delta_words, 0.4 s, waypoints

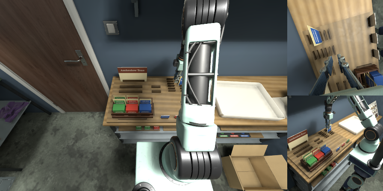R 243 604 574, 0 100 -1, 0 -1 -100, 21. Base. Head 0 55. Camera 1580, 0 82 57, 100 0 0

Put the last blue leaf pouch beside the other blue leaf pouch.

R right 96 down 9 away 64 tipaway 0 open 5 B500500500
